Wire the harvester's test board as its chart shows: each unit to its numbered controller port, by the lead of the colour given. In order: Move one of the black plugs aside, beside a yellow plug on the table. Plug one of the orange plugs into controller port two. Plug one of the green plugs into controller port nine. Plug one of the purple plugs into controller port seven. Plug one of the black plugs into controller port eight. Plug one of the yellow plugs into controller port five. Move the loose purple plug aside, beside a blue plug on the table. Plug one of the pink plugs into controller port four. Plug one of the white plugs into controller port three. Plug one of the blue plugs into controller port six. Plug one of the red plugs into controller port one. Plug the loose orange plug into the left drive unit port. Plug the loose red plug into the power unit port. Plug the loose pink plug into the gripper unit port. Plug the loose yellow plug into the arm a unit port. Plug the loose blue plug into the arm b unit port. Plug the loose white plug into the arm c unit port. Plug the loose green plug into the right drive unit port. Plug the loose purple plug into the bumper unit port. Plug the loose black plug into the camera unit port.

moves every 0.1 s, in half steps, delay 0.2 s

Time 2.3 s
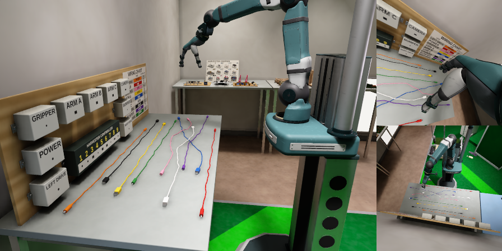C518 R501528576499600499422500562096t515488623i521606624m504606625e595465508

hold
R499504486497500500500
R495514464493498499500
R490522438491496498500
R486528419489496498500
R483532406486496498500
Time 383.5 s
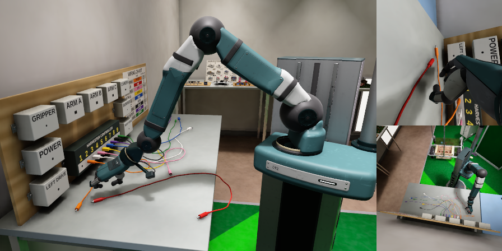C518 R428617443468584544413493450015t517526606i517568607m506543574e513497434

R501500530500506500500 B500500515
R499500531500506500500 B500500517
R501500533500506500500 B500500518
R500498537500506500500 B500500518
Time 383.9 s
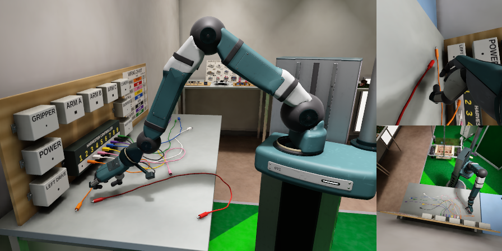C518 R428617442467584544414493450015t517526606i517568607m506543574e513497433

R500498540500508500500 B500500519
R500500543500508500500 B500500520
R500500543500508500500 B500500521
R499500544500508500500 B500500522
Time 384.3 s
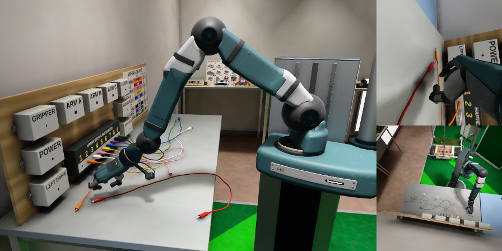C518 R428617441467584544414493450015t517526606i517568607m506543574e513497432

R499500547500508500500 B500500523
R501500548500508500500 B500500523
R501500551500508500500 B500500523
R501498551500508500500 B500500524
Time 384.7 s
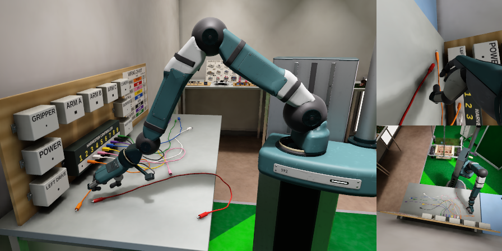C518 R428617439467584544414493449015t517526606i517568607m506543574e514498431

R501498554500510500500 B500500525
R500500555500510500500 B500500525
R500500555500510500500 B500500525
R500500555502510501500 B500500525
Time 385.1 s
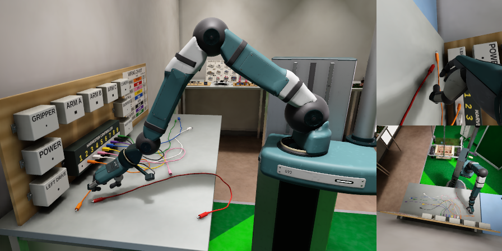C518 R428617439467584544414493449015t517526606i517568607m506543574e515498431

R500500555502510501500 B500500525
R500500558501510498500 B500500525
R500500558501510498500 B500500525
R500500558500510500500 B500500525
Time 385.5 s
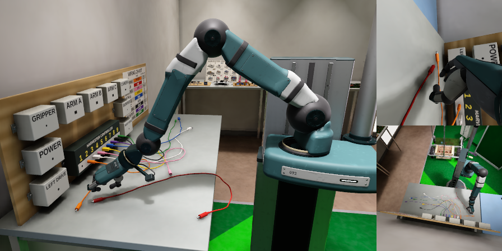C518 R428617438467583544414493449015t517526606i517568607m506543574e515499430

R500498558500510500500 B500500525
R500498555500510500500 B500500524
R500500555500510500500 B500500523
R500500555500510500500 B500500523
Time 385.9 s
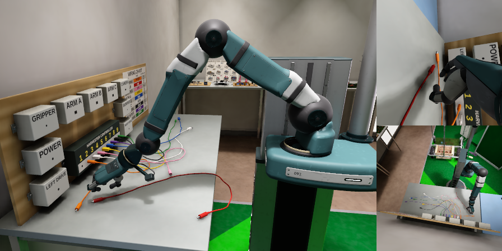C518 R428617438467584544414494449015t517526606i517568607m506543574e516499430

R500500555502510501500 B500500523
R501500554502508501500 B500500523
R501500551500508500500 B500500522
R501500551500510500500 B500500521
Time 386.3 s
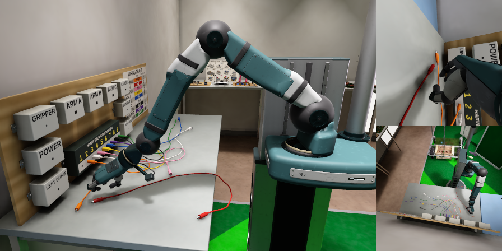C518 R428617439467583544414493449015t517526606i517568607m506543574e517500430

R501500551500508500500 B500500520
R499500550500508500500 B500500519
R499500547500508500500 B500500518
R499500544500508500500 B500500517
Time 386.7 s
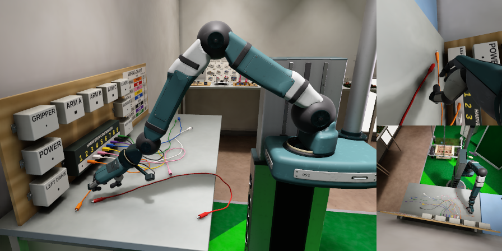C518 R428617439467583545414493449015t517526606i517568607m506543574e517500430

R500498543500508500500 B500500516
R500498540500506500500 B500500515
R500500537500506500500 B500500514
R501500535500506500500 B500500513
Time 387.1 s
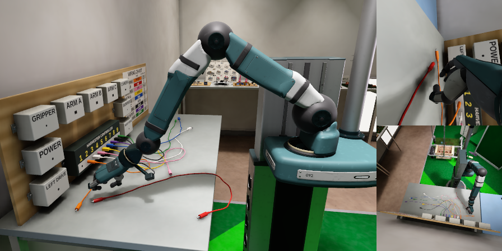C518 R428617441468583545414493450015t517526606i517568607m506543574e518501431

R501500533500506500500 B500500512
R501500530500504500500 B500500510
R501500527500504500500 B500500509
R500498524500504500500 B500500508
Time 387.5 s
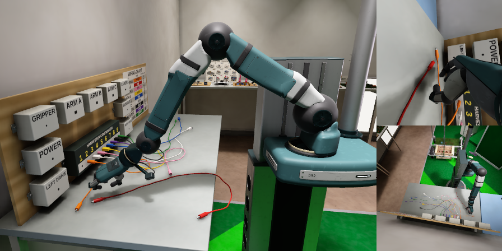C518 R428617441468583545413493450015t517526606i517568607m506543574e518501431

R500498521500504500500 B500500507
R500500518 B500500505
R500500516500502500500 B500500503
R501500514500502500500 B500500502
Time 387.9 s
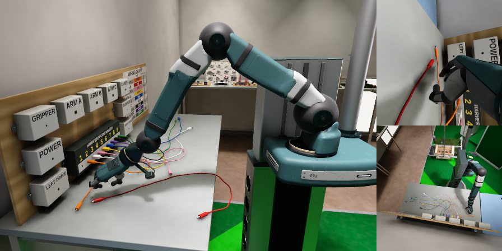C518 R428617443468583545413493451015t517526606i517568607m506543574e519501432

R501500511500502500500
R499500507
R500500506
hold
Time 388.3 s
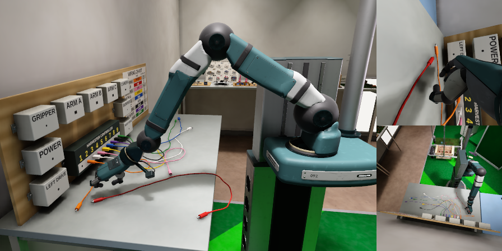C518 R428617444469583546413494452015t517526606i517568607m506543574e519501433

hold
hold
R500500497489510501500
R501498496476520503500
R502498494470524504500
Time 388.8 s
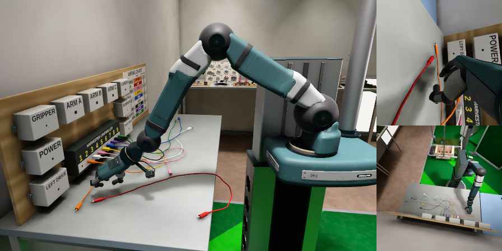C518 R428617445469583546413494452015t517526606i517568607m506543574e519501433

R502498494470524504500
R502498494472524502500
R502500494472524502500
R502500494470524504500
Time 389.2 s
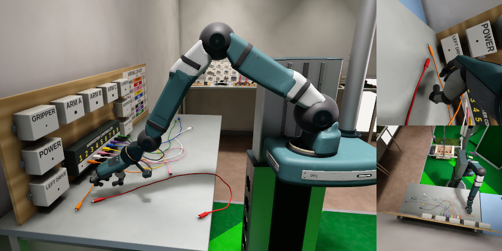C518 R429617443473590533406484469015t517526606i517568607m506543574e519501433

R502500494470524504500
R502500494470524504500
R504500495472524502500
R504500495472524502500
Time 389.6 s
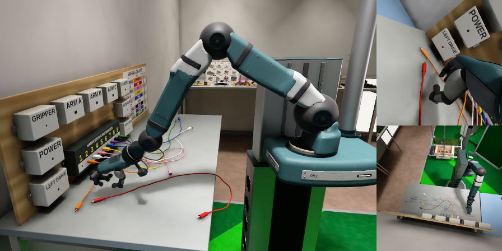C518 R429618442476596517403477491015t517526606i517568607m506543574e519500434

R502500494470524504500
R502500494470524504500
R504500495470524504500
R504500495472524502500
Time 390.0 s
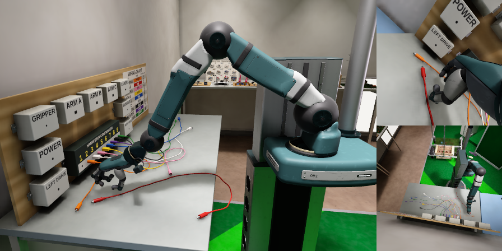C518 R430618440476597501404476514015t517526606i517568607m506543574e519500434

R504502495472522502500
R505502494472524505500
R505502494470524504500
R502500494470524504500
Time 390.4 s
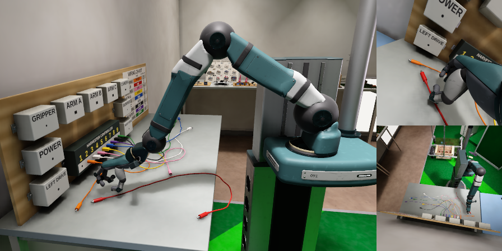C518 R431618438472595484409479535015t517526606i517568607m506543574e519500434

R504502495470522504500
R505502494472522502500
R505502494472522502500
R505502494470524504500
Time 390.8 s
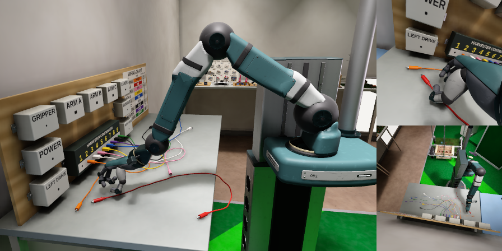C518 R431618436465589470418487555015t517526606i517568607m506543574e519501434

R505504494473522503500
R503502497483514501500
R501500498
hold
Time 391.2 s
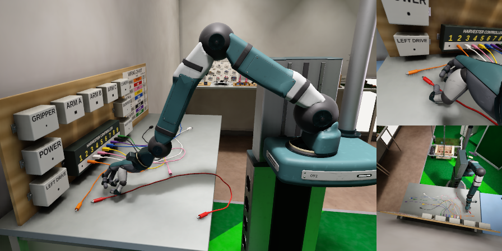C518 R432618434457580458428498570015t517526606i517568607m506543574e519501434

hold
R484508488500498500500
R467516480500496500500
R466524478500496500500
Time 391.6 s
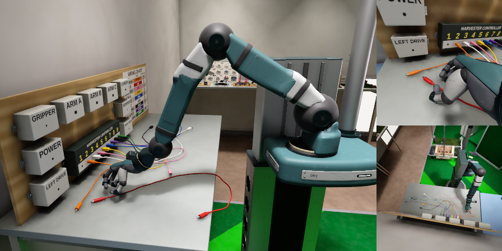C518 R432618434456579457430500571015t517526606i517568607m506543574e519501434

R475526483502496501500
R487524491
R495518496
hold
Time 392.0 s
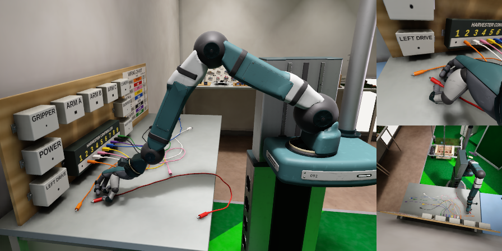C518 R426623430458579456428500569015t517526606i517568607m506543574e515507432

R503504500
Rt500504500i501495500
hold
hold
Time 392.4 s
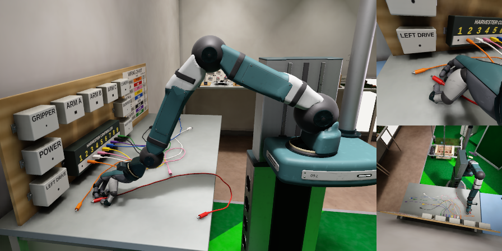C518 R425625429457579456428500569014t518527606i517568607m506543574e514509432

R500504500i500496500
Rt499502500i500496500
Rt499502500i500496500
Rt499503500i500496500
Rt499503500i500496500
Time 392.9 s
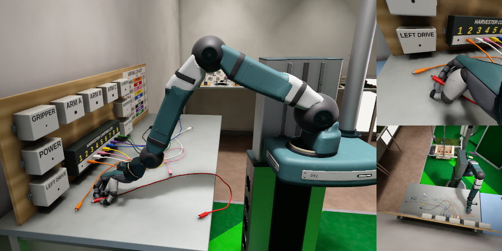C518 R425625429457579456427500569007t518531606i518561607m506543574e514509432

Rt499503500i500496500
Rt499503500i500496500
Rt500500499i500499500
Rt500502499i501498499m500500498
